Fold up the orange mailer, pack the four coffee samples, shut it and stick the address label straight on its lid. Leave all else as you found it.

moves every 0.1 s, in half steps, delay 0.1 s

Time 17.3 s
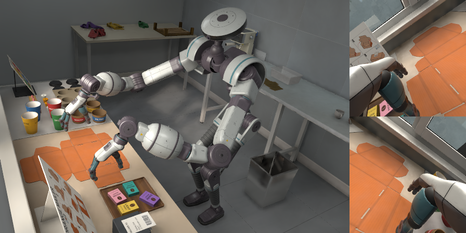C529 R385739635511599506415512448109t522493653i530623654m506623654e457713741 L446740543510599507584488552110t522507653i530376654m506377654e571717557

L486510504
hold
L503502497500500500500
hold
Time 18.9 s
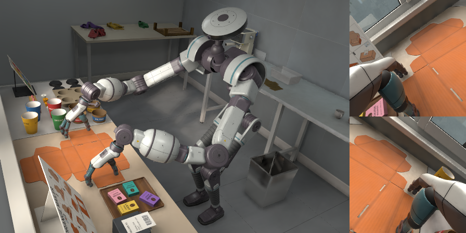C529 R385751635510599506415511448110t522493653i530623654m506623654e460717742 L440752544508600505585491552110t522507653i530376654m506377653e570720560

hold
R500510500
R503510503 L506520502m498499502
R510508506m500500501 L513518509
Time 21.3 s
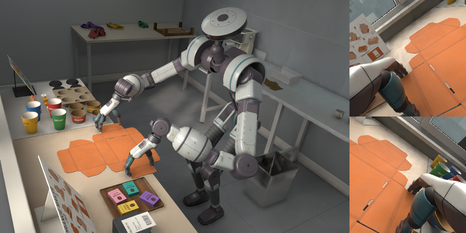C529 R427751660509599505414511449109t521493653i530623655m506623654e475723779 L483751569509599506585489551110t522507653i530376654m506377654e608729556

hold
R500498500i500500499 L500502503t500496500i500504500m500503500
R500488497 L502496504t500493500i500506500m500505500
R493470486m500499500 L503484503503500500500i500506500
R488458471500502500500i500501500m500501500 L506474500505500507500i500505500m500505500
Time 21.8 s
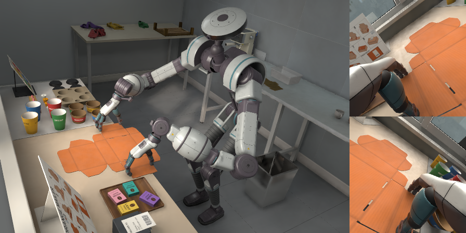C529 R427750660510599506415512449109t521493653i530622654m506622655e474722778 L483751569510599506585488551103t522503653i530380654m506379655e608729556

R479464445502506501500 L510480495508500512500t500496501m500501500
R471480423500508503500 L514492493513500516500t499500500m500502500
R465492405500510503500m500501500 L514502493514500520500
R463498398499512504500 L514506493514500520500t500501500
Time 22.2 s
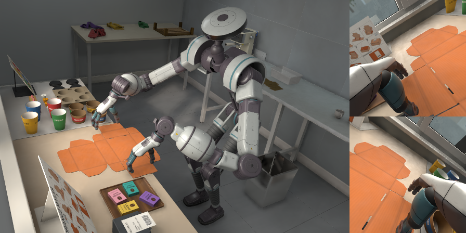C529 R423743650510599506413511452110t521493653i530624654m506623655e469723765 L484747569502599511586492551095t522499653i530384654m506383655e613728556

R462500394499512504500e478500390 L514510496513498519500
R463500395498512506500 L511512496510498516500
R462500394498512506500 L507518498507500511500
R463502395498510506500 L504522498505500507500
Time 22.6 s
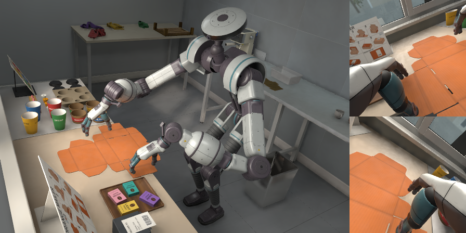C529 R415743628508600504409509460110t521493653i530624654m506623655e465723742 L486749568489597520586499551095t521500653i530384654m506384655e625730558

R462500394498510506500 L503526500
R462500394498512506500 L502526501
R462500394498512506500e497470392 L502526501
R462504394498512506500e499464397 L502526501m499500501
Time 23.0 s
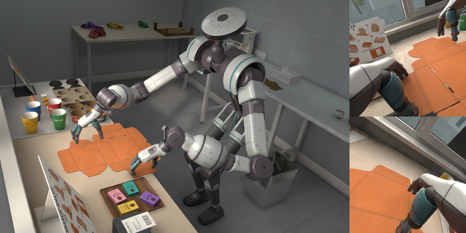C529 R407742606506600503406507467110t521493653i530624654m506623655e464720718 L487752568485597521586502551095t521500653i530385654m507384654e628732560

R460504393498512506500
R460504393498512506500 L499526502m498500502
R460504393498512506500 Lm497500502
R460504393498512506500
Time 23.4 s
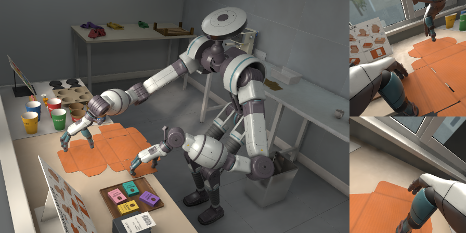C529 R400743587504600502403505474110t521493653i530624654m506623655e464711695 L487752568484597520586503551095t522500653i530385654m507385653e629732560

R460504395498510506500
R464504404498510506500e524418394 Lt500499500m497499503
R473504427498508506500e514422422
R479502453498506506500e507440451 L502526501m497498503
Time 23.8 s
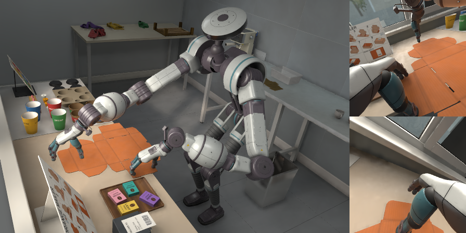C529 R393743566503600501402503482110t521493653i530624654m506623655e469696670 L486752568484597520586503551095t521500653i530385654m507385653e629732560

R487504478
hold
Lm497498502
hold
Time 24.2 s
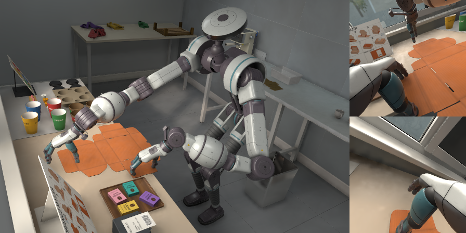C529 R389742558500600500401500486110t521493653i530624654m506623655e471688663 L487752568483597520586504551095t521500653i530385654m506385655e629732561

Lt500499500
Lm497497502
R497506495
R494508492
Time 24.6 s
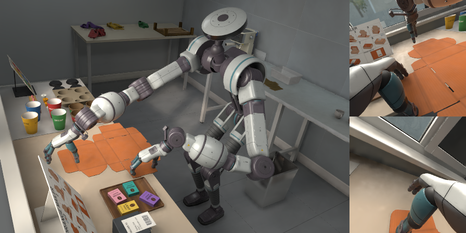C529 R389743558500600500401500486110t521493653i530624654m506623655e471688664 L487752568483597520586505551095t521500653i530385654m506385655e629732561

hold
hold
hold
Lm497497501
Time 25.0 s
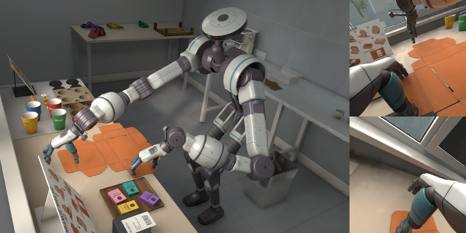C529 R389743557500600500401500486110t521493653i530624654m506623655e471687662 L487752568483597520586505550095t521500653i530385654m506385655e629732561

Rt517510503i501508498m500503500 Lm497496501
Rt552538497i503522492m500520498
Rt571573478i506542476m500538493
Rt553598453i506542471m500549482 Lt501499501
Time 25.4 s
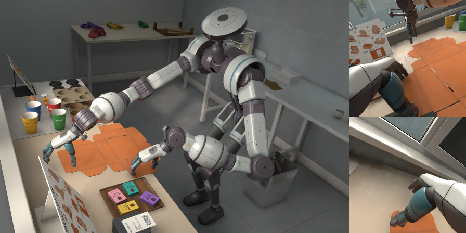C529 R389743557500600500401500486103t557514654i532639649m506636654e471687663 L487752568484597520586504550095t521500653i530385654m506384654e629732561

Rt503599442i504527478m500540479
Rt478567458
Rt479531480i501505494m501509492
Rt490509495i500495504m501499500 Lm498496502
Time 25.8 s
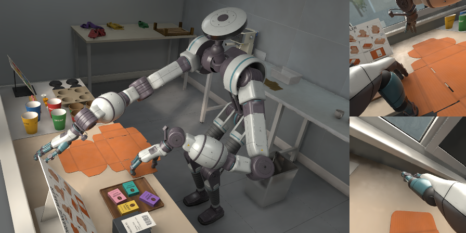C529 R389743557500600500401500486035t581622595i537673624m506683633e471687662 L487752568484597520586504550094t521499654i530385654m506384654e629732560

Rt499500501i498469516m501479512 Lt501500500
Rt508494504i497442514m500449515
Rt511492503i497439500m500435505
Rt504495503i498461493m500448495 Lt501500499
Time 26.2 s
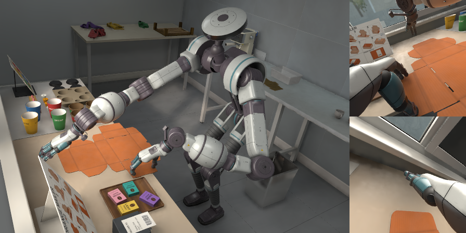C529 R389743557500600500401500486000t581622595i534629639m507646647e471687663 L487752568484597520586504550094t521499654i530385654m506385654e629732560

Rt501497503
Rt498499502i500494497m500490495
Rt500499501i500497498m500496497
hold
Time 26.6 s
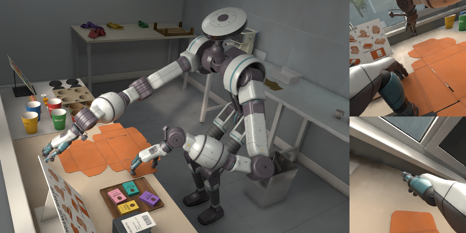C529 R389743557500600500401500486000t583618599i533602630m507607639e471687663 L487752568483597520586505550095t521500653i530385654m506384654e629732561

R500510497 L500526500505500494500
R501516498e496500505 L500524500503500497500m497495501
R503528500e492500509 L502522501499498504500
R503534503e492502512 L504520501497498510500t500500501
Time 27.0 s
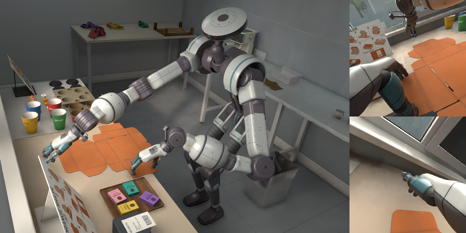C529 R389745557500600500401500485000t583618599i533601630m507605638e471688663 L487752568483597519586506550095t522500653i530385654m505384655e630732561

R507540504e492506512 L505518504491500516500
R510540503e491506513 L505518504489500519500m500499500
R515538507e487510521 L506520505489498519500e543514526
R518532510e487516528 L503520503490498518500m501501500
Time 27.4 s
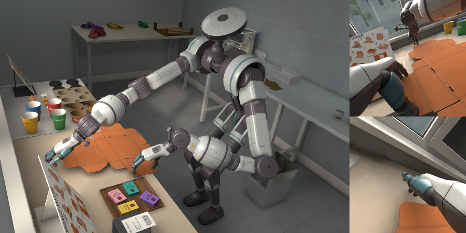C529 R391752558499600500401499486000t583618599i533601630m507605638e469688665 L488751568473595514585517550096t522500653i530385654m504381655e635733563

R527522515 L502522501491500513500t499497501i500502501m501499500
R536516523 L499524502495500509500t499492501i500506501m501502500
R540504524 L497524500499498504500t499486501i500509501m501504500
R540502524 L494526500502498501500t499479500i500512500m501507500
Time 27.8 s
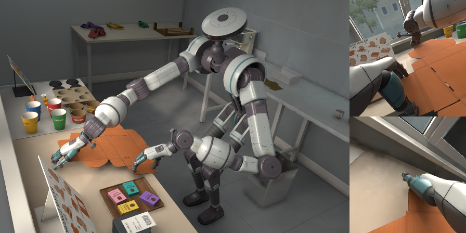C529 R398755562499600500401499486000t583618599i533601630m507605638e466694673 L488750569467594510584524549094t523498654i530388655m505380655e640733564

R530494517 L491526498504500495500t500478500i500510500
R519490511 L488528495506500490500t500483500i500503500m500507500
R514486502501498498500m500497500 L488530492510500485500t500491500i500496500m500506500
R513482498m500496500 L487532494513500482500t500496500i500492500m500504500
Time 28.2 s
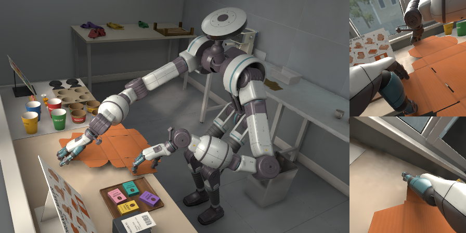C529 R403753566500600500401500485000t583618599i533601630m507608637e463697681 L488751569473595514585517550082t522493654i530399655m506383654e637732563

R513468498m500495500 L488532495511498483500t499500500i500492500
R517450501e486484514 L493530499509498487500t499502500i500494500m499501500
R525430511500494503500m500496500e475480529 L497526500504500493500t499503500i500496500
R533412520500488500500e471478541 L500526503503500497500t499503500m499499502
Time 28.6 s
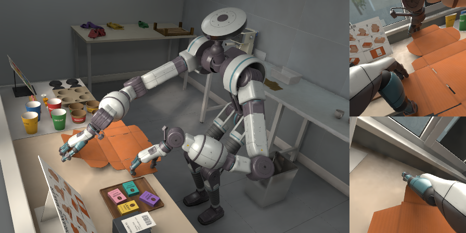C529 R406745567500600500401500484000t583618599i533601630m507605637e461696683 L486752568485597521586502551085t522494654i530389655m507387653e628731559

R541406529500480500500e466480555 Lt499503500i500498500m499498502
R545408536500472500500m500499500e465480562 L502526501504500495500t499504500
R550416546503468500500m500501500e467484569 Li500498499
R554422551501466498500i500499500e469484571
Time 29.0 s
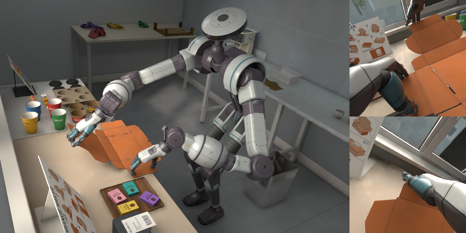C529 R415725574499600499405499468000t583618599i533602630m507603637e454692695 L486752568485597521586502551088t522495654i530387655m507387653e628731559

R561430555501470498500m500502500e473486569
R567436557501476498500i500498500e479488561 Lt499503499
R574446558503486497500e486492551
R579458559503494497500i500497500e489496543
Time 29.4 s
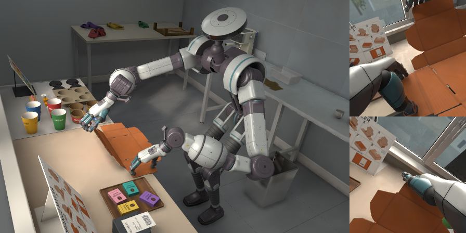C529 R429710586498600499413498450000t583618599i533602630m507605637e448689709 L486752568485597521586503551089t522495654i530385654m507387653e628731559

R582470562e493504539
R584480561e497508534
R586494563504500495500e500514531
R586508563505500494500e502518528
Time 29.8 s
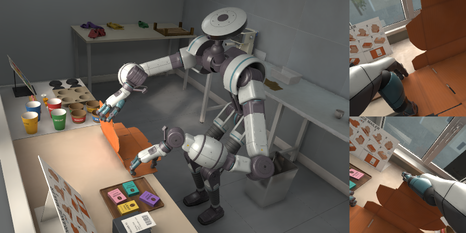C529 R445704597498600499414498449000t583618598i533600630m507605637e447690718 L486752568485597521586503551089t522496653i530385654m507387653e628731560

R583528563506502490500t499500500e505522528 Lt499503500
R579544562509502487500e497498534
R570558560513502482500e485466540
R560570556517504477500t492502502i499497500e480450538
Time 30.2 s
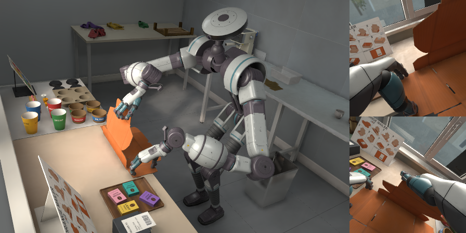C529 R466706611502600500415502447000t589616597i534601630m507605637e447692725 L487752568485597521586503551089t522496653i530385654m507386653e628731560

R537578537515504479500e491478526
R512582513513502482500t499501500e504512514
R485592490510502485500e512534505 L503526503504500495500
R463596476506502490500t502500500i500502500e513536503
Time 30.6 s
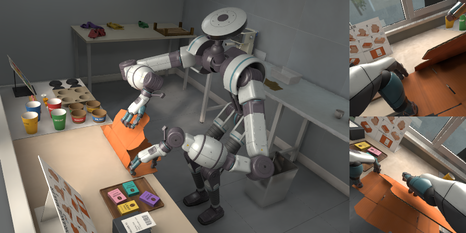C529 R473720619513599508415516449000t582618599i533599629m507605637e445687732 L486752568485597521586503551090t522496653i530385654m507387653e628731560

R454600471504500493500e514536502 L500526503
R455596472502500494500e514534502
R472588481501500496500e513532503
R490578494m500501501e513530506
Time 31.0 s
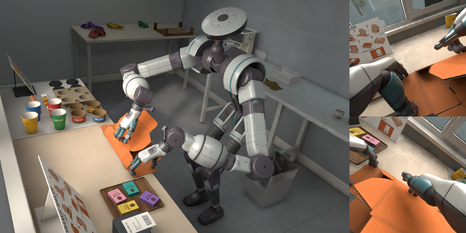C529 R465741614520597513416524450000t584618599i533600629m507604637e447694732 L486752568485597520586503551090t522496653i530385654m507387653e628731560

R502564501
R509562505m500507507
R509560505m500510510
R508556506505500491500i500501502m500512512
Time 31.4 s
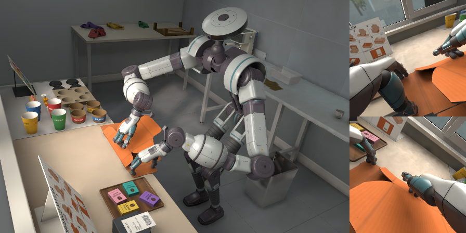C529 R464748613517598510416520450000t584618599i533599628m507597629e449698733 L487752568485597520586503551090t521496654i530385654m507386653e628731560

R506552505m500515513
Ri501502503m500517514
Rm500519514
Ri501503503m500522515
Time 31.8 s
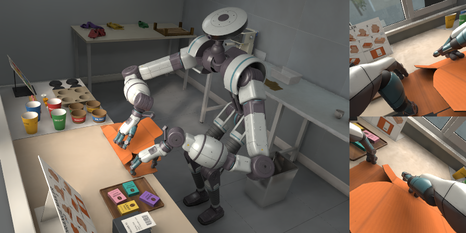C529 R465749613516598510415519450000t584618599i533599628m507596629e449699734 L487752568485597520586503551090t521496654i530385654m507385653e628731560

Ri500503503
Rm500523513
Rm500524512
R500548500m500525512
